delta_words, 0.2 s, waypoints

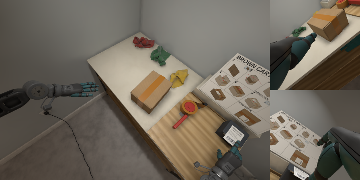R 495 645 1, 64 50 58, 37 -87 34, 71, tips 15 -12 123, 15 104 124, 6 43 74, -10 40 66. L -306 582 259, 5 100 3, -84 6 -53, 28, tips 56 -104 75, 26 -141 100, 4 -153 102, -18 -144 98. Base. Head 10 62. Camera 1597, 0 88 47, 100 0 0

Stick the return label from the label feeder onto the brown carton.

R right 0 open 1t500500501i500501500m500500501r500500500 L right 0 open 1t499500500i501497496m500500500r500500499 B500500471
